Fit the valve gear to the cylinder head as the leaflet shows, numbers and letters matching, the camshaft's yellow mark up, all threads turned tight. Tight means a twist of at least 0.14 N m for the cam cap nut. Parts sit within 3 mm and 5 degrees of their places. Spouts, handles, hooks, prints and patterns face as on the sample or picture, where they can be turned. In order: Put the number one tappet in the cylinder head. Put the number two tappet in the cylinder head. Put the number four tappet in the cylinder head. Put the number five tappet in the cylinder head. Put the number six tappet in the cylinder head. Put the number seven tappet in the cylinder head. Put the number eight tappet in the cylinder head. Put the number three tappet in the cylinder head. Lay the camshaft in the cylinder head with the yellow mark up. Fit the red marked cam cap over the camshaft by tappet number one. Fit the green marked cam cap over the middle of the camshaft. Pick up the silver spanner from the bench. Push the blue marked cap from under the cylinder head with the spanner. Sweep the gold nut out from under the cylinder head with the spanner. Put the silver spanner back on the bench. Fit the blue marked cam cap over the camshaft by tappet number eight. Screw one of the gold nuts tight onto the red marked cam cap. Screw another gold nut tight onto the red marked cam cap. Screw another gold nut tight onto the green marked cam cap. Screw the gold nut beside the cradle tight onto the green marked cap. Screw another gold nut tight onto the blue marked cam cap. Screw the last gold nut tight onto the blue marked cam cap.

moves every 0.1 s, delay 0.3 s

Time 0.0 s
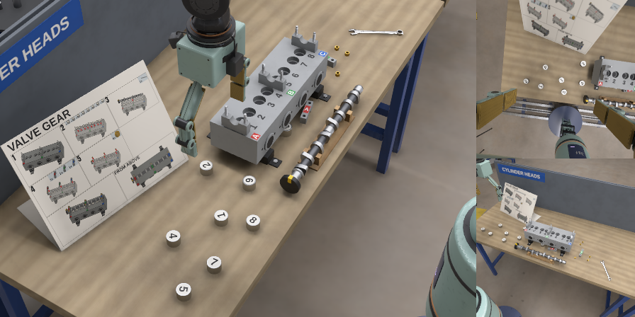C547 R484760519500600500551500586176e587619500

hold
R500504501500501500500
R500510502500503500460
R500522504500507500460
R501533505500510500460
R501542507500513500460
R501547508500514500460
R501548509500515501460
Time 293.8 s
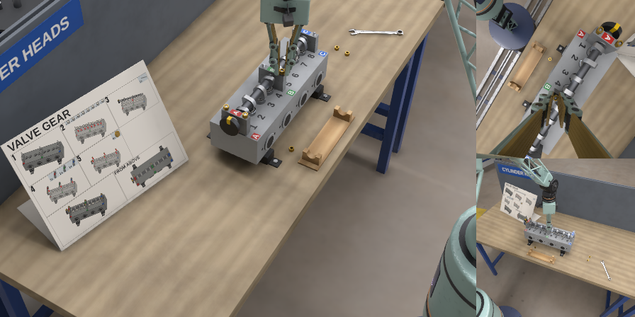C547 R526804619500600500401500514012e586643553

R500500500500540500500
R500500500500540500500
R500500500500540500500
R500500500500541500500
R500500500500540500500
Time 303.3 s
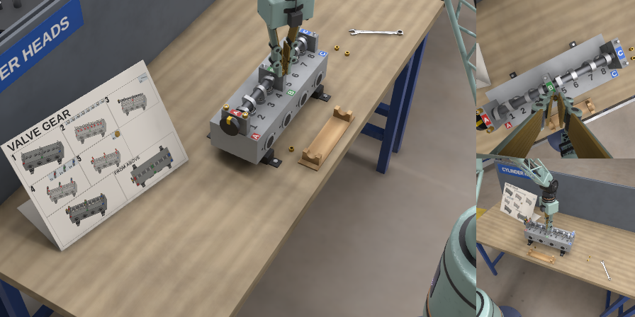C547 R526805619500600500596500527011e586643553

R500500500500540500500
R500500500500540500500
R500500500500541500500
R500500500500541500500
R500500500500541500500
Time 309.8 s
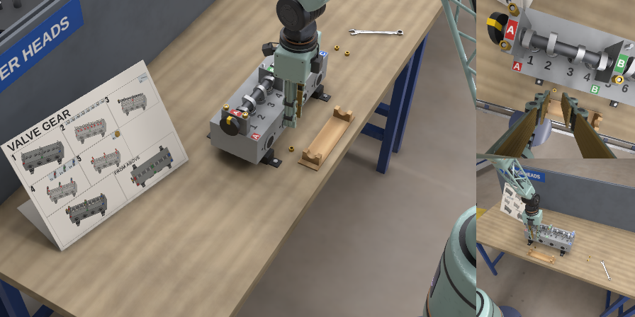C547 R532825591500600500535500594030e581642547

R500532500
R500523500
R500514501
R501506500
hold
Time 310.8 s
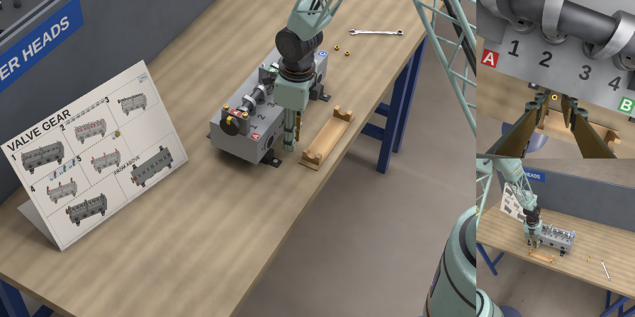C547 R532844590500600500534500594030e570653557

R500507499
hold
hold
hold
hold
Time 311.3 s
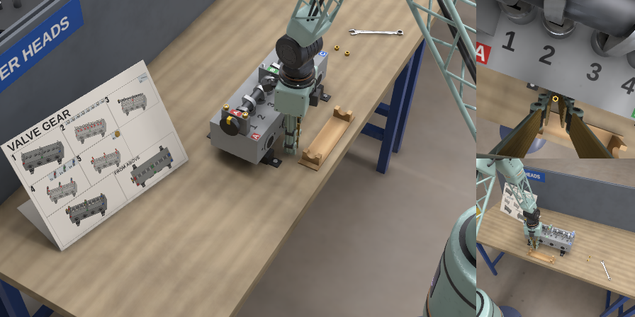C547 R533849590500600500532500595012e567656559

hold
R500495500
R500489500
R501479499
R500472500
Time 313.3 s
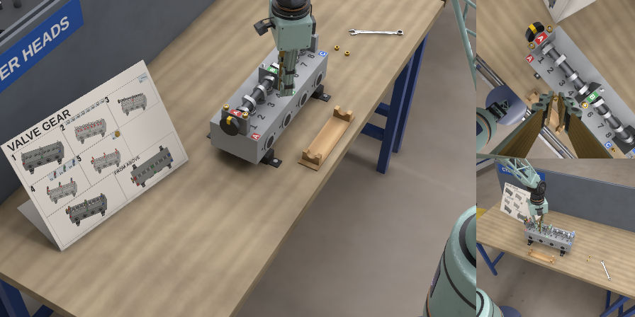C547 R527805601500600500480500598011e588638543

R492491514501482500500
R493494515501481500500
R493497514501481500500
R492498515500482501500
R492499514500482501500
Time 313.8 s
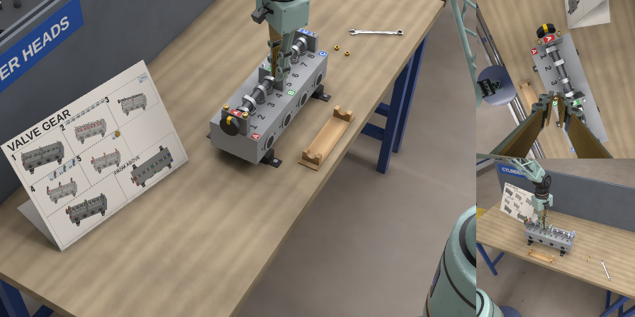C547 R522798610501600500444501583011e587639546

R493499515500482501500
R492498514501482500500
R492498514501482500500
R492499514501482500500
R493499514501482501500
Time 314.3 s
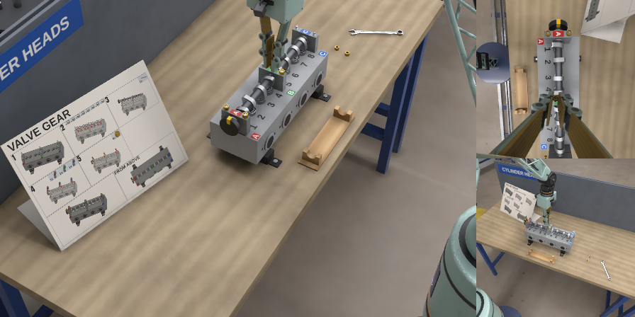C547 R518797618500600499419501558011e585643551

R493500513501483501500
R494505511500486500500
R495510509500490500500
R498511505501494500500
R500508501501497501500
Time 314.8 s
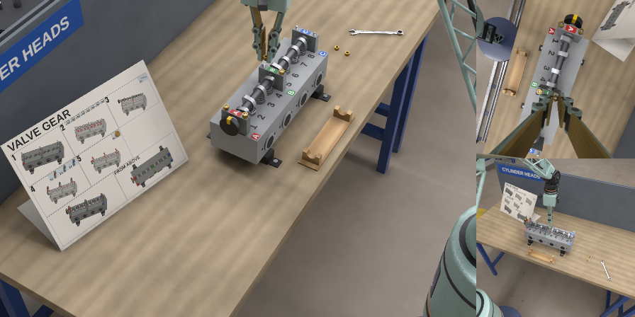C547 R514798625500600500404500530011e582646556

R500505500
hold
hold
R500501499
R500503499
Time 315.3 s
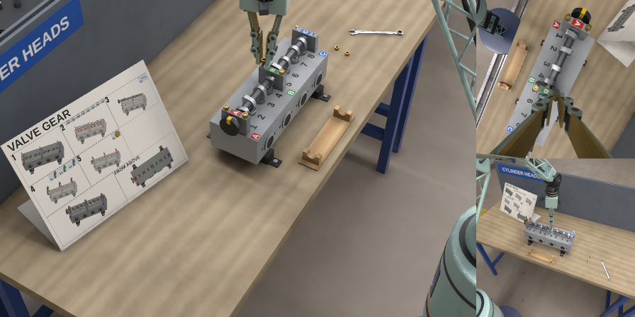C547 R514801626500600500403500524011e580648558

R500504499
R500504500
R500504500
R500505500500503500500
R500503500500517500500
R500502500500532500500
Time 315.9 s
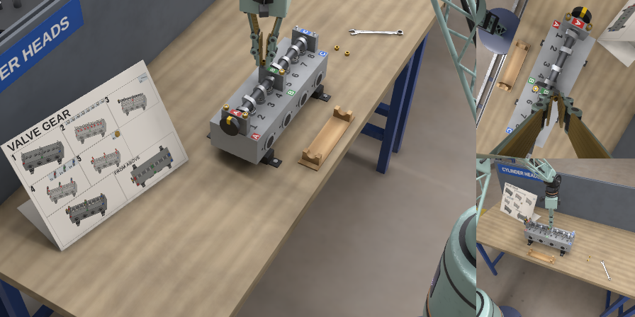C547 R514803626500600500403500524011e580648558

R500502500500539500500
R500502500500540500500
R500502500500539500500
R500502500500540500500
R500502500500540500500
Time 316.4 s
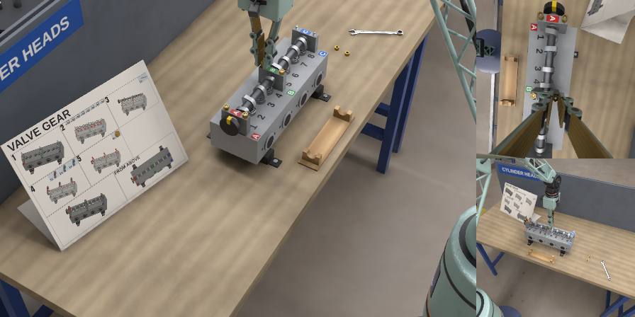C547 R513804626500600500425500566011e579649558

R500502500500540500500
R500502501500540500500
R500502501500540500500
R500502500500540500500
R500502500500540500500
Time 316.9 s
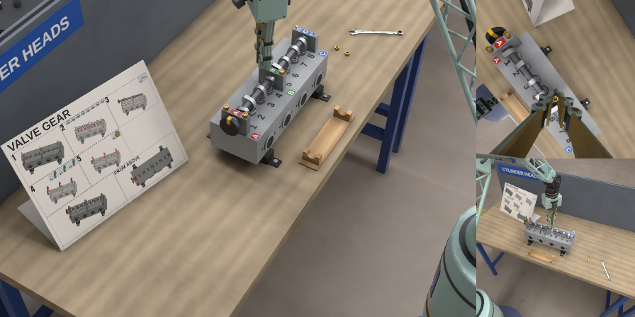C547 R513804626500600500490500599011e579649558

R500502500499539500500
R500502501500540500500
R500502500500540500500
R500502500500540500500
R500502500500540501500
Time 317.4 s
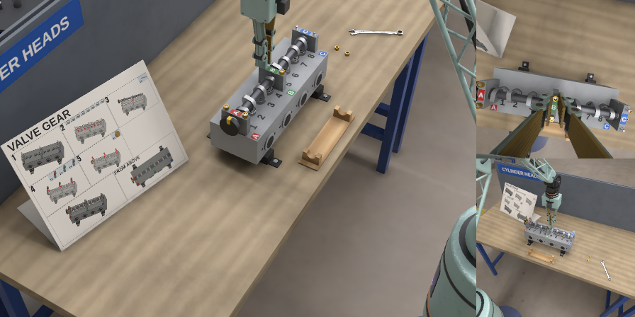C547 R513804626500600500560500580011e579649558

R500502500500540500500
R500502500500539500500
R500502500500540500500
R500502500500540501500
R500502500500540500500
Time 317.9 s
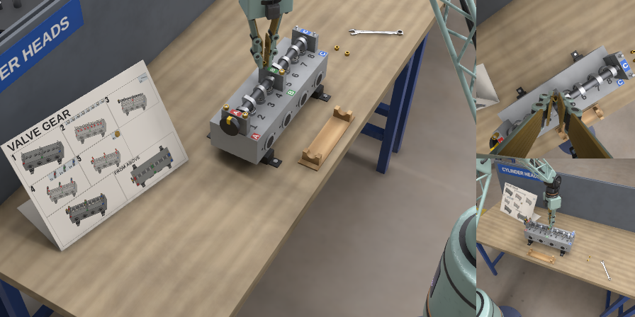C547 R513804627500600500599499517011e579649558

R500502500500540500500
R500502500500540501500
R500502500500540501500
R500502500500539500500
R500502500500540500500
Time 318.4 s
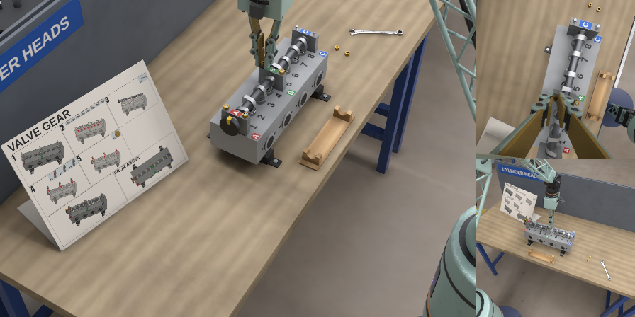C547 R514804626500600500583500445011e579649558

R500502500500540500500
R500502500500540500500
R500502500500539500500
R500502500500540500500
R500502500500540500500
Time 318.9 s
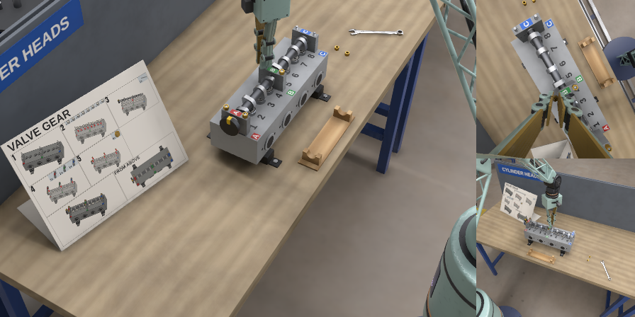C547 R514804626500600500523500403011e579649558

R500502500500540500500
R500502500500532500500
R500502500500517500500
hold
hold
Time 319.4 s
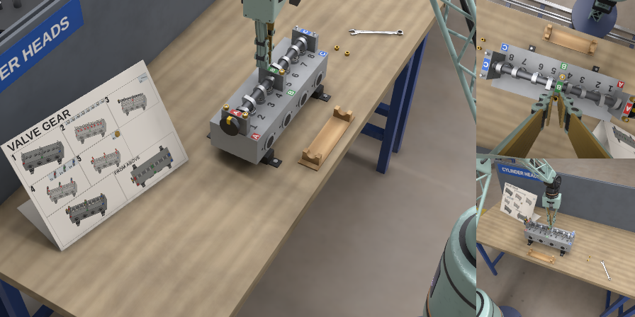C547 R514804626500600500451500413011e579649558

R500502500500497500510
R500502500500492500508
R500502500500479500500
R500500500500466500500
R500499500500461500500
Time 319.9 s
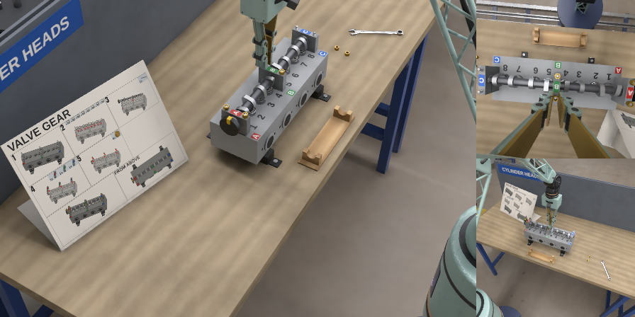C547 R514804626500600500447500415016e579649558

R500499500500460500500
R500500500500460500500
R500500500500460500500
R500500500500460500500
R500500500500460500500
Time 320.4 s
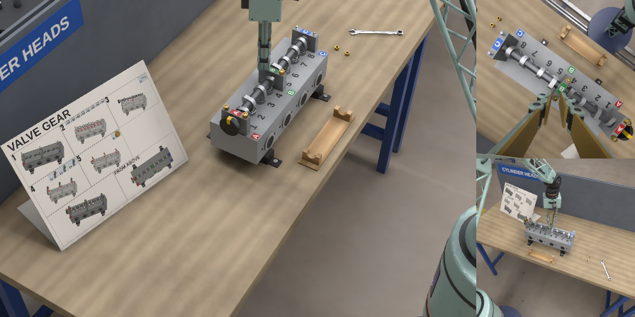C547 R514804626500600500510500400020e579649558

R500500500500460500500
R500500500500461500500
R500500500500461500500
R500500501500460500500
R500500501500460500500
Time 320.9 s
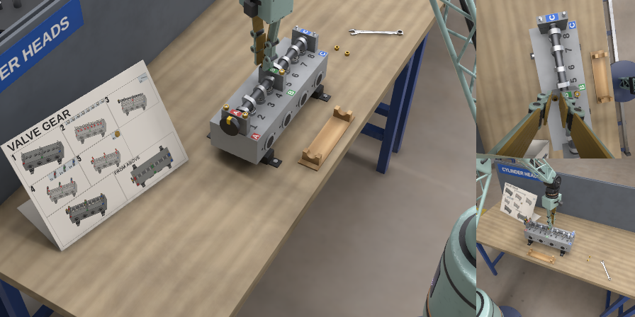C547 R514804626500600500571500430020e579649558

R500500500500460500500
R500500500500460500500
R500500500500461500500
R500500500500461500500
R500500500500460500500
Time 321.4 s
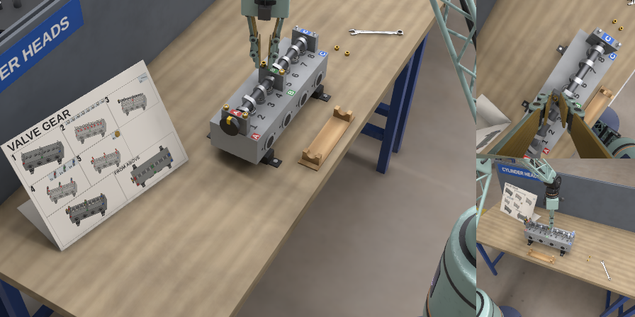C547 R514804626500600500600500506020e579649558

R500500500500460500500
R500500500500460500500
R500500500500460500500
R500500500500461500500
R500500500500461500500
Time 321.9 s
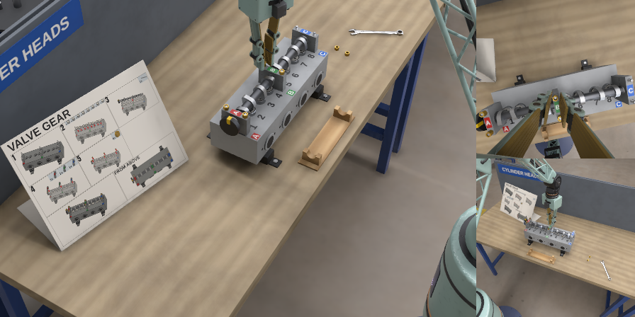C547 R514804626500600500568500573020e579649558

R500500500500460500500
R500500500500460500500
R500500500500461500500
R499500500500461500500
R499500500500460500500
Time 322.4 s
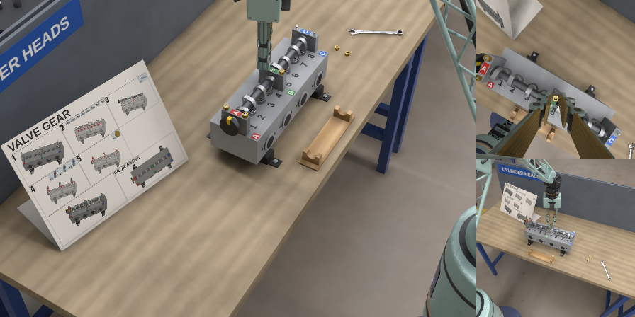C547 R514804626500600500499500600020e579649559

R500500500500460500500
R500500500500460500500
R500500500500461500500
R500500500500461500500
R500500500500460500500
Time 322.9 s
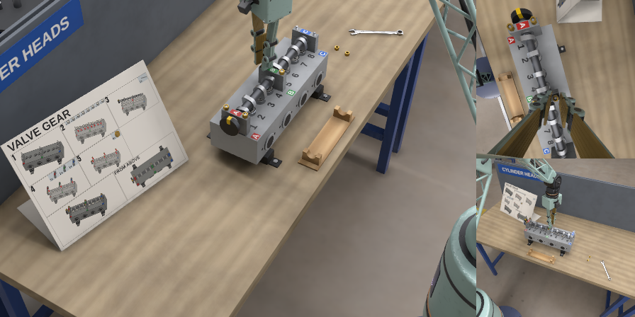C547 R514804626500600500430500572020e579649559

R500500500500466500480
R500500500500480501500
R500500500500493501500
R500499500500502500500
R500500500500512500500
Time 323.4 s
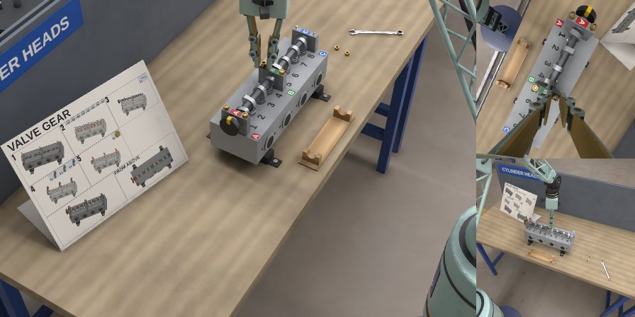C547 R513804626500600500401500511020e579649559

R500500500500527500500
R500500500500537500500
R500500500500540500500
R500500500500540500500
R500500500500541500500
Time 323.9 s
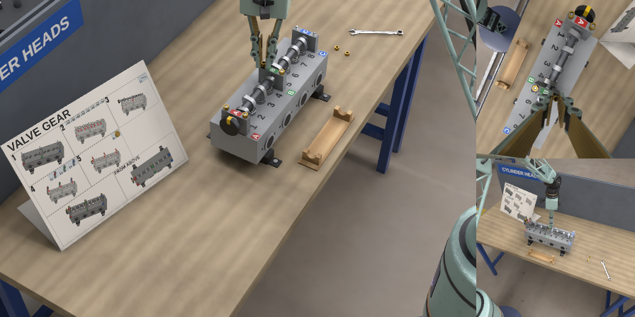C547 R514804626500600500406500535011e579649559

R500500500500540500500
R500500500500540500500
R500500500500540500500
R500500500500540500500
R500500500500540500500
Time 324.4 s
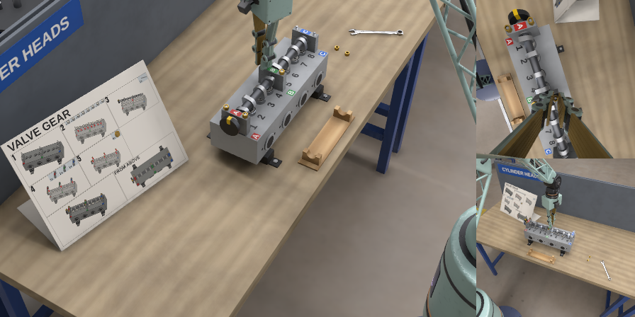C547 R514804626500600500457500590011e579649559

R500500500500540500500
R500500500500540500500
R500500500500540500500
R500500500500540500500
R500500500499540500500
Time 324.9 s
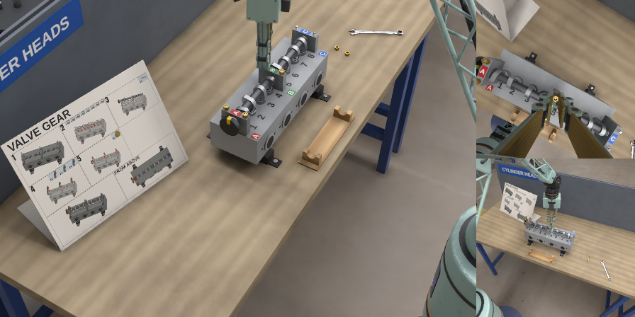C547 R514805626500600500533500595011e579649558

R500500500500540500500
R500500500500540500500
R500500500499541500500
R500500500499540500500
R500500500500540500500
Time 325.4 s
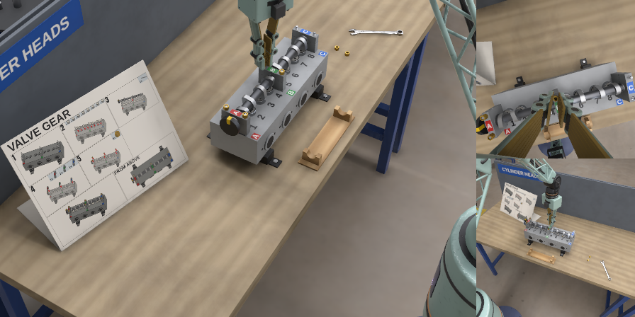C547 R514805626500600501589500545011e579649558

R500500500500540500500
R500500500500540500500
R500500500500540500500
R500500500500540500500
R500500500500540500500
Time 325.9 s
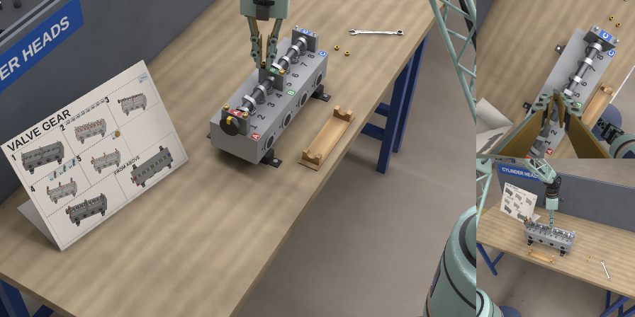C547 R514805626500600500595500470011e579649559

R500500500500540500500
R500500500500540500500
R500500500500540500500
R500500500500540500500
R500500500500541500500
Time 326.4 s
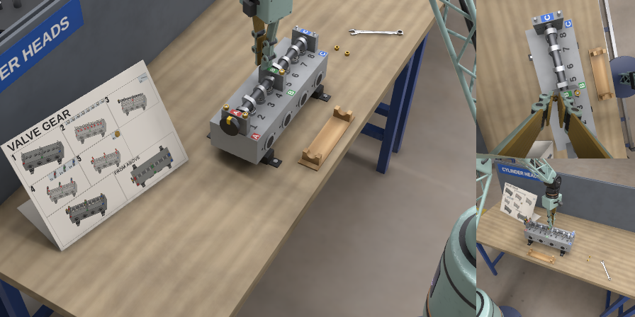C547 R514805626500600500548500412011e579649559

R500500500500540500500
R500500500500540500500
R500500500500539500500
R500500500500526500500
R500500500500510500500
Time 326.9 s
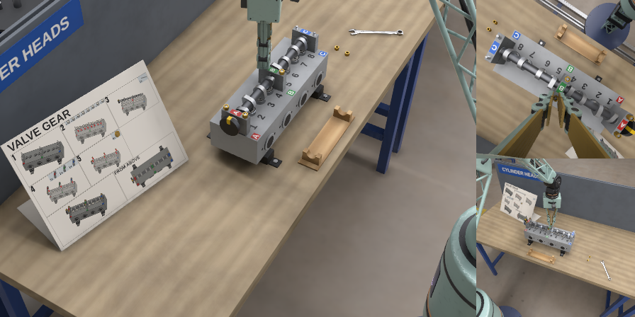C547 R514805626500600500480500402011e579649559

hold
R500500500500500500500
R500500500500500500510
R500500500500498500508
R500500500500494500500
R500500500500482500500
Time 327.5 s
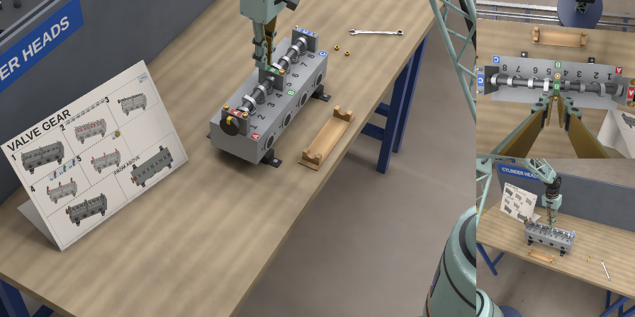C547 R514805626500600500444500417011e579649559

R500500500500468500500
R500500500500461500500
R500500500500460500500
R500500500500460500500
R500500500500460500500
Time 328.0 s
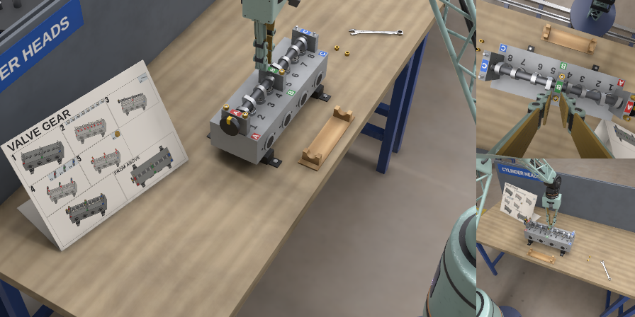C547 R514805626500600500476500403022e579649559

R500499500500461500500
R500499500500461500500
R500500500500460500500
R500501500500460500500
R500500500500460500500
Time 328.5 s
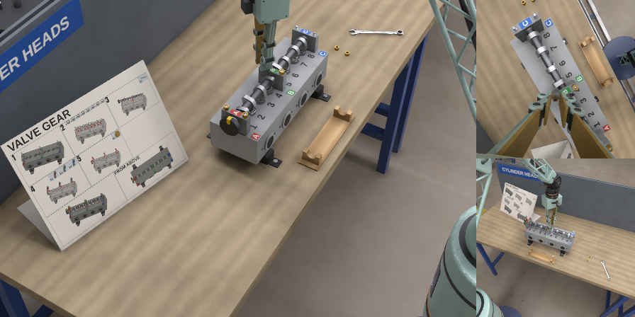C547 R514804626500600500550500413020e579649559

R500500500500460500500
R500500500500460500500
R500500500500461500500
R500500500500461500500
R500500500500460500500
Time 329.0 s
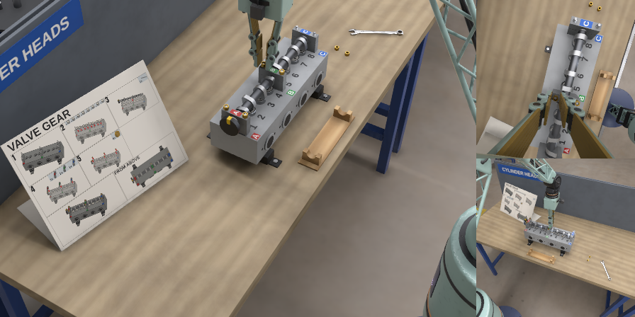C547 R514805626500600500596500472020e579649558

R500500500500460500500
R500499500500461500500
R500500500500461500500
R500500500500460500500
R500500500500460500500
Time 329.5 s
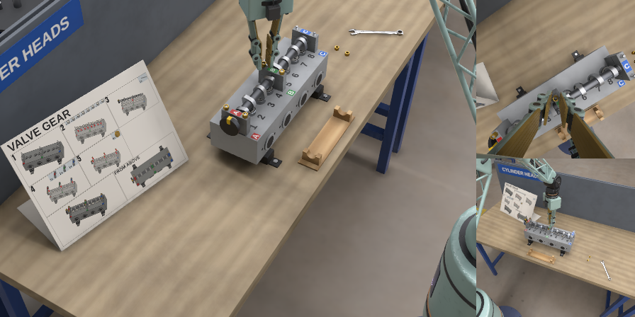C547 R514805626500600500592500540020e579649558

R500500500500460500500
R500500500500460500500
R500500500500460500500
R500500500500461500500
R500500500500460500500
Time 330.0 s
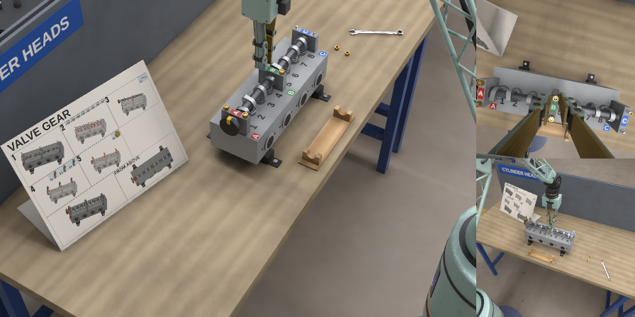C547 R514804626500600500532500595020e579649559

R500500500500460500500
R500499500500461500500
R500500500500461500500
R500500500500460500500
R500500500500460500500
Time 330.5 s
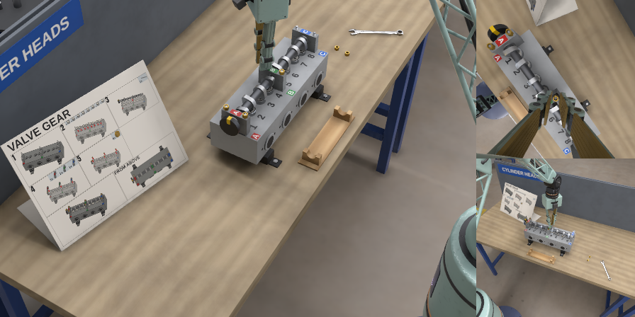C547 R514804626500600500458500591020e579649559

R500500500500460500500
R500500500500460500500
R500500500500465500480
R500500500500477500500
R500500500500490500500
